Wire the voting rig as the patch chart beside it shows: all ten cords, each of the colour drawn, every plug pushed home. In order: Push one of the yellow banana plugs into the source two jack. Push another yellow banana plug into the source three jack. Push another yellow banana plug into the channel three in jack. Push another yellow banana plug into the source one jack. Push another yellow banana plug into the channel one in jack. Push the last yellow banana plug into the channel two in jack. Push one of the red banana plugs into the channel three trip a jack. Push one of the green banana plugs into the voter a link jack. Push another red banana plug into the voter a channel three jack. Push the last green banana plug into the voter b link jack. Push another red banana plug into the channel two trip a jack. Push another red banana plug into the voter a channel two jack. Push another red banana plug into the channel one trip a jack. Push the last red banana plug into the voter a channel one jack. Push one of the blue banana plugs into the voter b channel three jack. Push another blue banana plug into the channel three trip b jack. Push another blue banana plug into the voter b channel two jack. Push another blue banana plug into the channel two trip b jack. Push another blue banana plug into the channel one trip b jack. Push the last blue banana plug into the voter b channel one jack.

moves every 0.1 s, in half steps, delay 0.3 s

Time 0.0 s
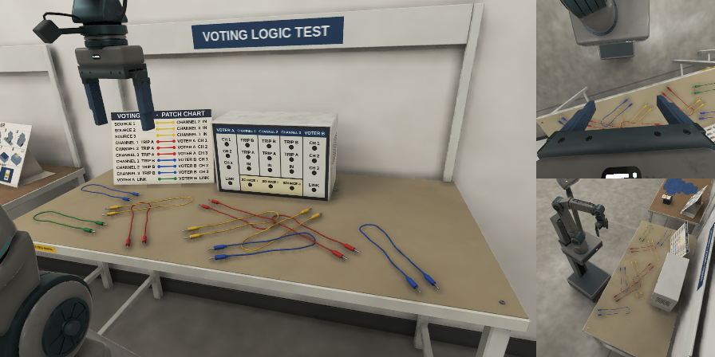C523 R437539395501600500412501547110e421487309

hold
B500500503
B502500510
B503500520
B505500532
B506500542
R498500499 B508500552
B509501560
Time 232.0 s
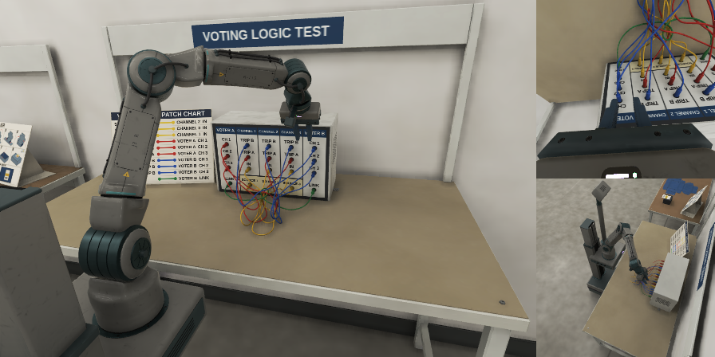C523 R522576501515586549404500529026e432520438

R413444464497498501500
R426450465
R448464474499500502500
R469478487
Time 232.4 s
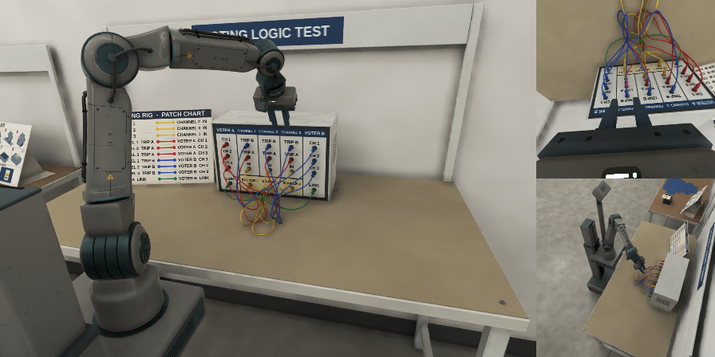C523 R504564493515586549404501528026e423512415

R485490495499500502500
hold
R496498498
hold
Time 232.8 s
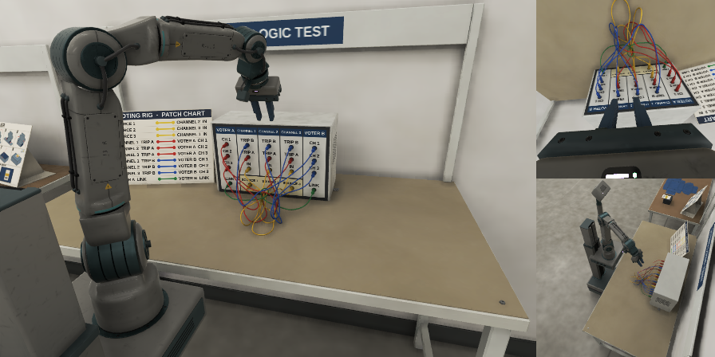C523 R497559489515586548404500529026e426510399

hold
hold
hold
hold
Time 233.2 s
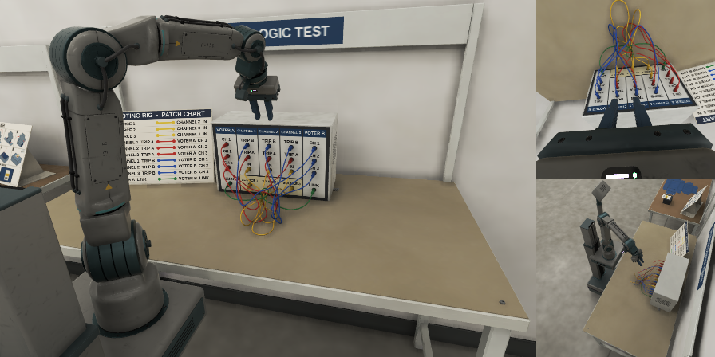C523 R497559489514586548404500528026e426510399

hold
hold
hold
hold
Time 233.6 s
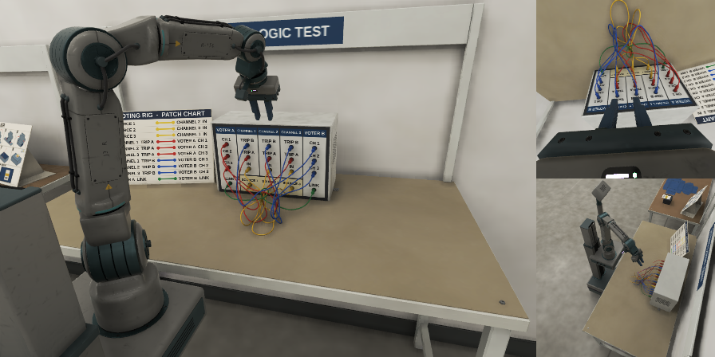C523 R497559489514586548404500528026e426510399

hold
hold
hold
hold
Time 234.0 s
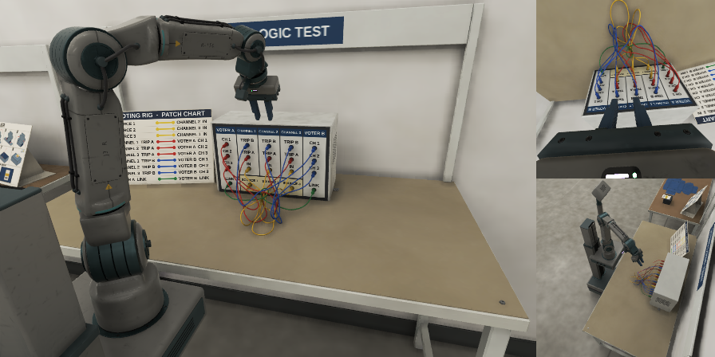C523 R497559489514586548404500528026e426510399

done
